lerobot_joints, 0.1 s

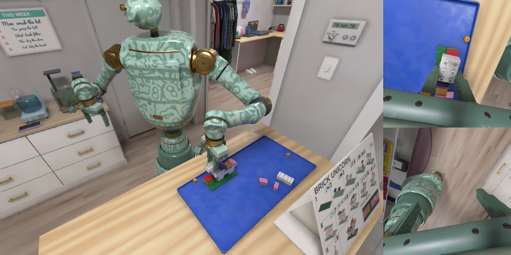R joints -8 47 5 145 161 165 145, 241 -336 147, -3 0 -100, 0 -100 0, 110. L joints 13 58 -15 124 106 -128 41, 341 339 133, 1 0 -100, -67 -75 0, 30. Torso joints 374. Base. Camera 826 426 686, -76 -27 -60, -32 95 -3
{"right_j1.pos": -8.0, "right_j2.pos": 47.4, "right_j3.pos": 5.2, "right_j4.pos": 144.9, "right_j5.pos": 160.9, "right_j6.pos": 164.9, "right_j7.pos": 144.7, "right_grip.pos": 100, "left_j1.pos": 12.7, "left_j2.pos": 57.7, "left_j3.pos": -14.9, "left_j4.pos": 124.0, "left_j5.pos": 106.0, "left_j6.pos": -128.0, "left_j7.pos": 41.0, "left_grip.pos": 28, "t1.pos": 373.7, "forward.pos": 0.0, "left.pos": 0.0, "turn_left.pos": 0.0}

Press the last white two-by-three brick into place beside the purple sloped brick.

{"right_j1.pos": -7.9, "right_j2.pos": 47.5, "right_j3.pos": 5.2, "right_j4.pos": 144.8, "right_j5.pos": 160.9, "right_j6.pos": 164.9, "right_j7.pos": 144.7, "right_grip.pos": 100, "left_j1.pos": 7.1, "left_j2.pos": 58.0, "left_j3.pos": -11.8, "left_j4.pos": 123.4, "left_j5.pos": 102.2, "left_j6.pos": -124.2, "left_j7.pos": 40.8, "left_grip.pos": 0, "t1.pos": 373.7, "forward.pos": 0.1, "left.pos": 0.0, "turn_left.pos": 0.0}
